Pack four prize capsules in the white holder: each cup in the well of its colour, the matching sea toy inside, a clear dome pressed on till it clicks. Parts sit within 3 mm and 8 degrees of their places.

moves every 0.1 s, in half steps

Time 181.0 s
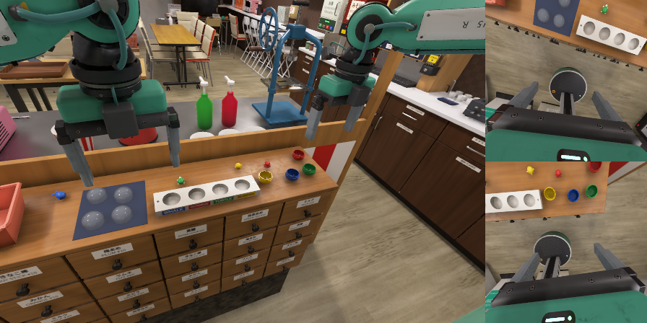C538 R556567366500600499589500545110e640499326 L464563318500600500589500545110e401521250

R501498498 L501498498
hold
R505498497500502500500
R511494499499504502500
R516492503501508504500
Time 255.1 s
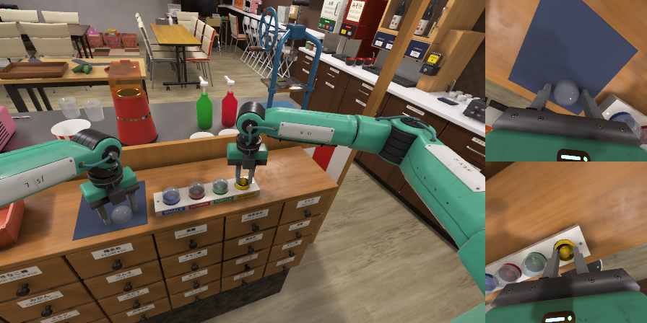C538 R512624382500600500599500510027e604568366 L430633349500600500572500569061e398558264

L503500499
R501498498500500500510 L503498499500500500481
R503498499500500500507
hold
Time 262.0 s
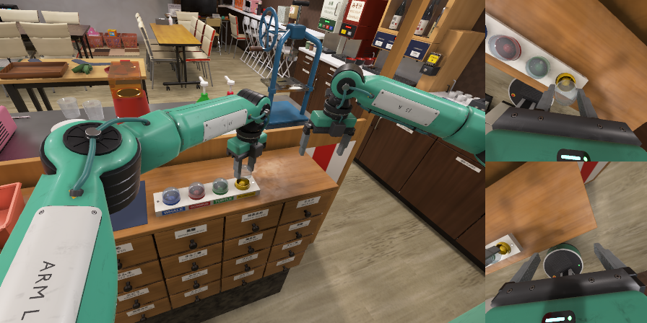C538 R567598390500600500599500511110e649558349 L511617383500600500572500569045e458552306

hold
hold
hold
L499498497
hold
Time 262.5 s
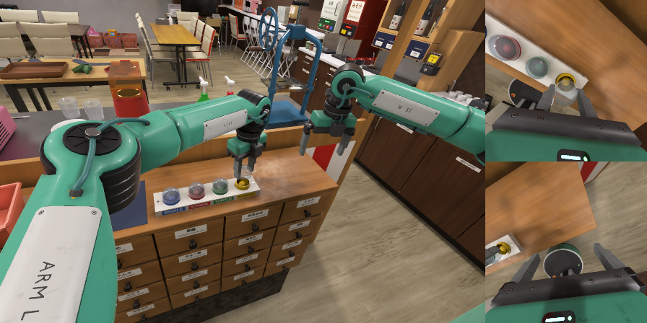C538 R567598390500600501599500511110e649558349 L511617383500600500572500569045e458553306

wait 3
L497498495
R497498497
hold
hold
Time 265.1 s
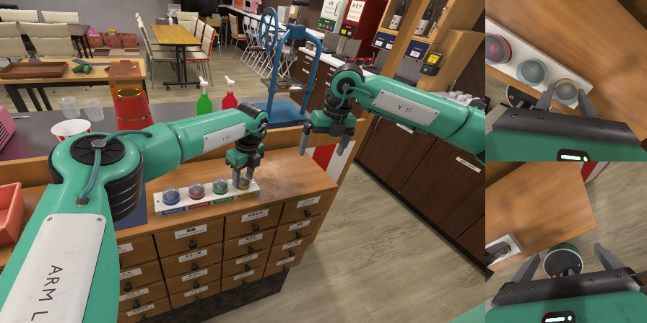C538 R567598390500600501599500511110e649558349 L511626383500600500572500569048e457557306

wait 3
L499504497
L499512497
L499516496
L499522496
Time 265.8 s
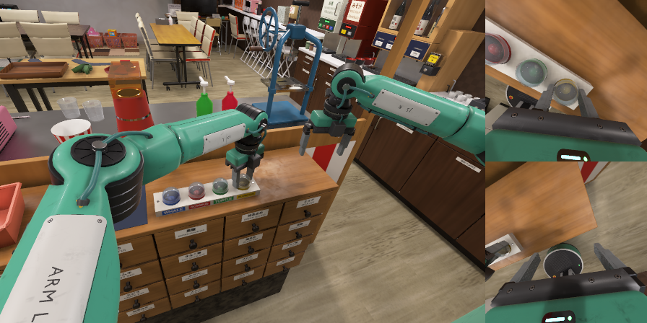C538 R567598390500600501599500511110e649558349 L511626383500600501572500569048e458558306

L499524496
hold
hold
L499508497
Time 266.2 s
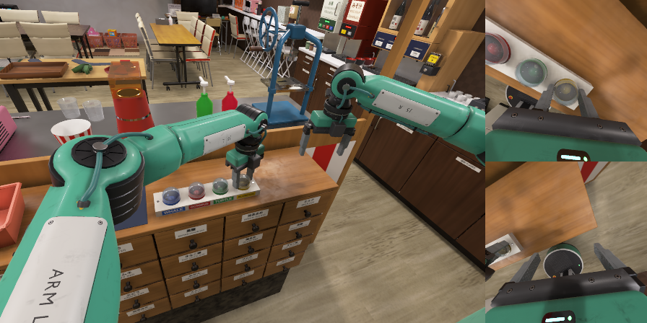C538 R567598390500600501599500511110e649558349 L511627383500600501572500569048e458558306

L499496497498500499510
L499494497
L499494496
L500494494502502501500
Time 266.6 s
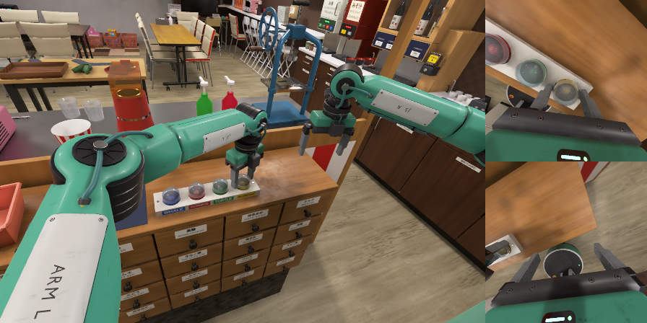C538 R567598390500600500599500511110e649558349 L511626383500600500572500569058e458558306

L500492494
L499478496
L496458494
L490436484
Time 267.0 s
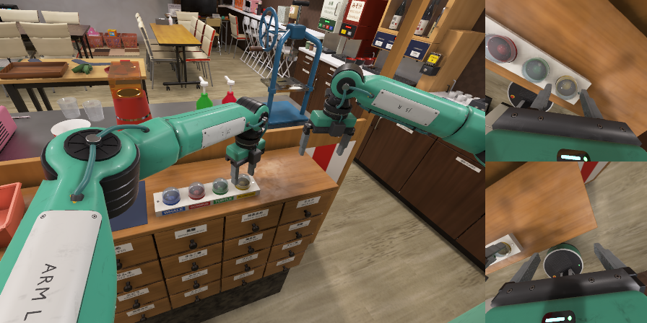C538 R567598390500600500599500511110e649558349 L510620382500600500573500569058e457555306

L482422471500500500540
L473416453500500500540
L463422440500500500540
L460440436500500500520
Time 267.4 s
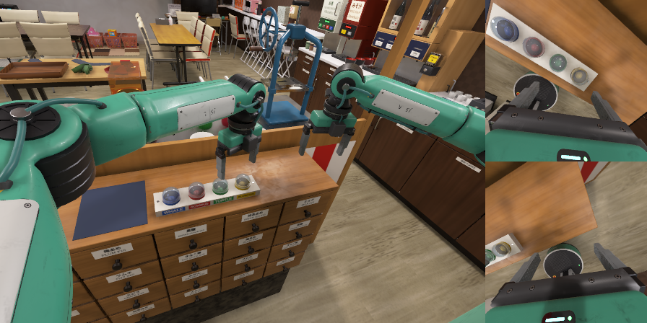C538 R567598390500600500599500511110e649558349 L504604372500600501573500569110e446545301

L464456442
L474472456e465478478
L483484469
L491492482
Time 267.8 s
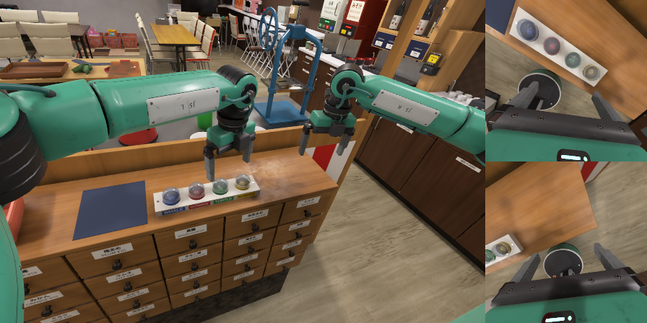C538 R567598390500600500599500511110e649558349 L500599365500600501573500569110e437539295

hold
R499498497
hold
hold
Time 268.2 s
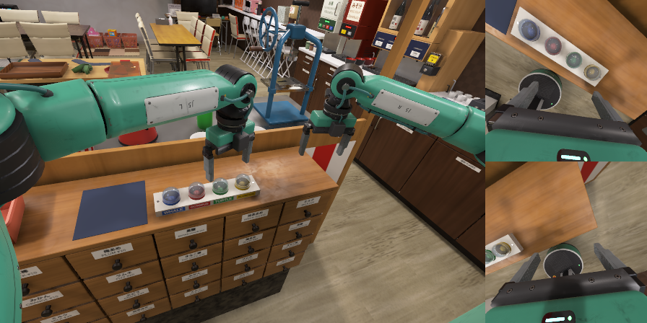C538 R567598390500600501599500511110e649558349 L499599365500600500573500569110e436539295

hold
hold
hold
hold
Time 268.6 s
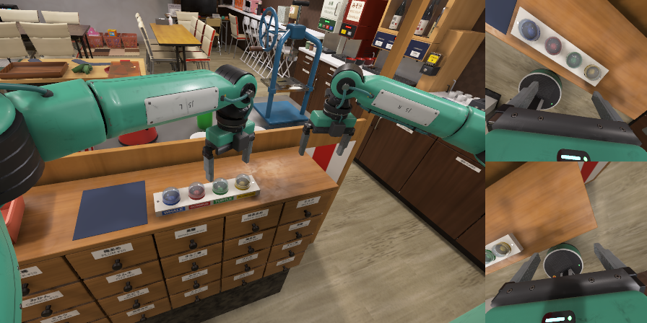C538 R567598390500600501599500511110e649558349 L499599364500600500573500569110e436539295

done
